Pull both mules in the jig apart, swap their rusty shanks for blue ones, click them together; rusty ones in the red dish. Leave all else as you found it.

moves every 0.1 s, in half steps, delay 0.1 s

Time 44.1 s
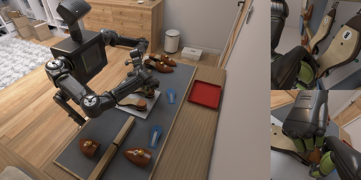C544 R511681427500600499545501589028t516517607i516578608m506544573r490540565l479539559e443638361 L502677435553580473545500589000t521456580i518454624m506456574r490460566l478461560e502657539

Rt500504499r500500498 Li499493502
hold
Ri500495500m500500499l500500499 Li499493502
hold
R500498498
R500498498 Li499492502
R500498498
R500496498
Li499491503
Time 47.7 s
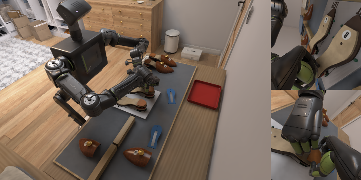C544 R511676427500600499545501589028t517518608i516577609m506545564r490542557l478541552e443636361 L502677435553580473545500589000t521456580i517453624m506456574r490460566l478461560e502657539

hold
hold
Li498485504
Rt501522491i504478490m500500499r500500499l500501499
R502502498
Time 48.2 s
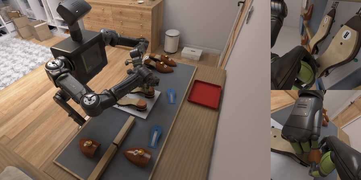C544 R511676427500600499545501589028t517518608i516577609m506545564r490543557l478541552e443636361 L502677435553580473545500589000t521456580i517452624m506456574r490460566l478461560e502657539

hold
Li498484504
hold
hold
R502486490 L500514498i498485503
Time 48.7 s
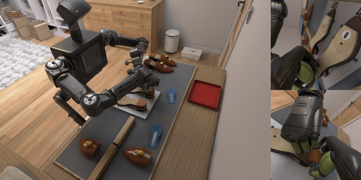C544 R511677427500600499545501589028t517518608i517577609m506545563r490543556l478542551e443636361 L502677436553580473545500589000t521456580i517451625m506456574r490460566l478461560e502657539

R505474480 L500502498502500502500
R512478451 L498490496500500500500i499487503
R516488423 L496480496
R519496405 L496482498i500504499
